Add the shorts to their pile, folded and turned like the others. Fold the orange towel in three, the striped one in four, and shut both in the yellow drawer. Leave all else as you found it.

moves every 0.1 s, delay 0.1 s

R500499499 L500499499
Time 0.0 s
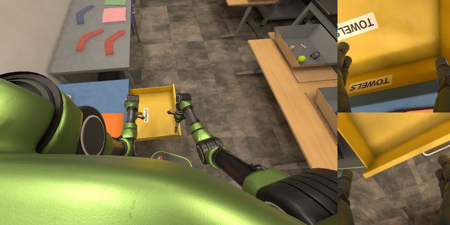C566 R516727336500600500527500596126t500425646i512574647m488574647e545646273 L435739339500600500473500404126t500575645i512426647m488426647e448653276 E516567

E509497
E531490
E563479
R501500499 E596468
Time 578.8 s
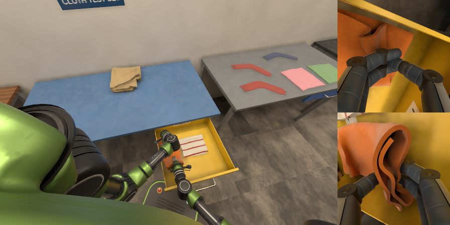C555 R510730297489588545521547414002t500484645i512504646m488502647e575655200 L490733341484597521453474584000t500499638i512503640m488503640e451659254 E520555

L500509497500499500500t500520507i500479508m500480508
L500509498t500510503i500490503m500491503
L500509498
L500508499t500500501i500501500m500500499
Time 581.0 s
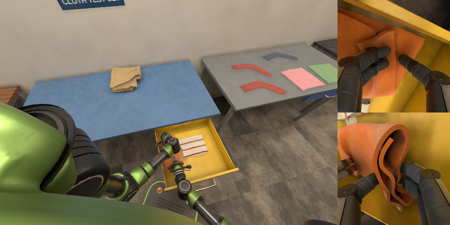C555 R510730298489588545521547414002t500484645i512504646m488502647e575655200 L490739341484596521452474584012t500515645i512487646m488486646e452659256 E520555

L499502500i500498501
L499502500
L499502500
Li500498501
Lm500500501
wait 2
L499502500
L499502502500501500500i500497501
L499502503501502500500m500499500
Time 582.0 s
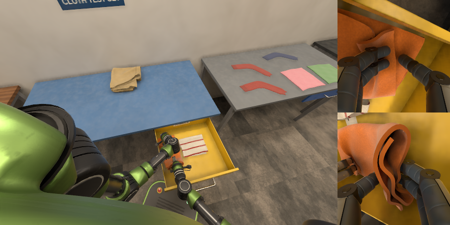C555 R510730298489588546521547414002t500484645i512504646m488502647e575655200 L490739341484597521452474584012t500515645i512487646m488487647e452659256 E520555

L499502504501503500500
L499502505
L499502505500503500500
L499502505500503501500m500499501
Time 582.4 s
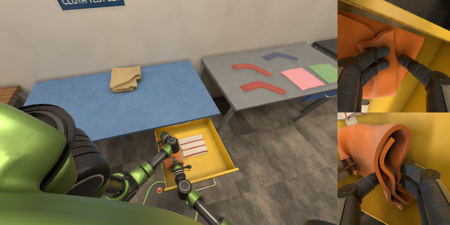C555 R510730298489588546521547414002t500484645i512504646m488502647e575655200 L490739342485596522454474585012t500515645i512486646m488486646e452659256 E520555

L499502505500503501500
L499501505500503500500m500499501
L498501505500503500500
L498502505501503500500
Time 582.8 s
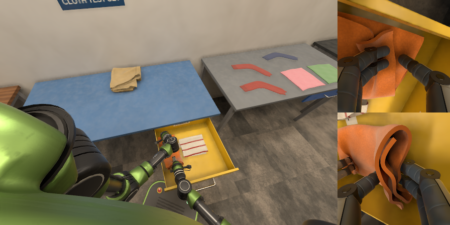C555 R510730298489588546521547414002t500484645i512504646m488502647e575655201 L490739344485597521457474587013t500515645i512485647m488485647e452659256 E520555

L499502505501503500500
L499502505501503500500i500499501
L499502505500503500500t500499500i500502500m500503499
L499502505500503500500t500495498i500506498m500506498
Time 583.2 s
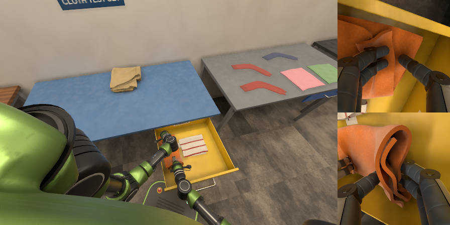C555 R510730298489588546521547414002t500484645i512504646m488502647e575655201 L489739345486597522460474588014t500515645i512485647m488485647e452659256 E520555

L499501505501503501500t500491497i500509497m500510497
L499501505501503501500
Lt500504502i500497501m500498501
Li500494502m500494502
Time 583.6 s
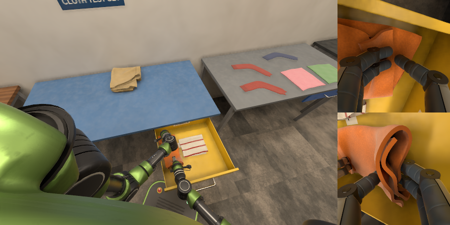C555 R510730298489588546521547414002t500484645i512504646m488502647e575655200 L489739347487596523463474589000t500508642i512492645m488492645e452659256 E520555

Li500492503m500492503
Li500494502m500494502
Li500495502m500494502
hold
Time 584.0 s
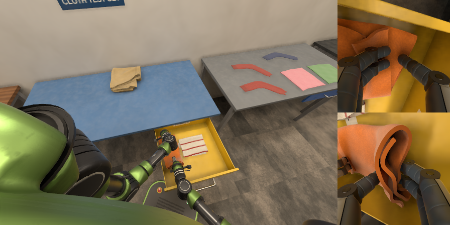C555 R510730298489588545521547414002t500484645i512504646m488502647e575655200 L489739347486596523464473589012t500515645i512486647m488486646e453659256 E520555

L499502499i500496501m500495501
hold
L500499499t500502500i500495501m500494501
L499497499i500495501
L499494498t500503500i500493501m500492501
L499492498m500493501
L500489498t500503500i500494500m500493501
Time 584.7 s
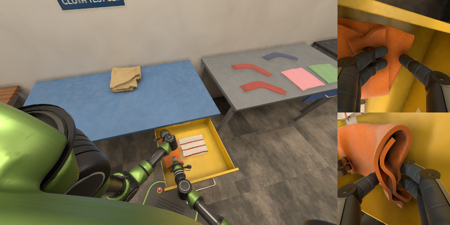C555 R510730298489588545521547414002t500484645i512504646m488502647e575655200 L489738347486596523464474589019t500517645i512481647m488481647e452659256 E520555

L500488498
L500488498500501499500t500503500i500500499m500498500
L499488497499502499500i500502499m500502499
L499488495499503499500t500503500i500501499m500502499
